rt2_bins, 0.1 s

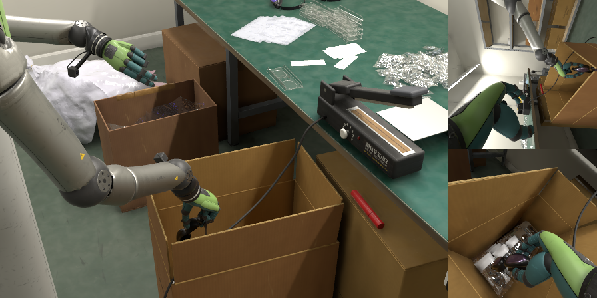R 456 6 530, -22 6 -97, 95 21 -21, 25, tips 15 22 124, 24 63 126, 6 62 125, -10 43 55, -22 42 51. L 438 268 835, 76 -25 -60, 6 95 -32, 57, tips 15 -11 125, 24 -83 126, 6 -83 125, -10 -40 66, -22 -39 60. Camera 105 -1073 1555, 31 76 -57, 92 -39 -2

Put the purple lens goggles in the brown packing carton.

0 126 128 117 128 128 128 228 128 128 128 128 128 128 128 128 128 128 128 128 128 128 128 128 128 128 128 128 128 103 128 128 128 128 128 128 128 128 128 128 128 128 128 128 128
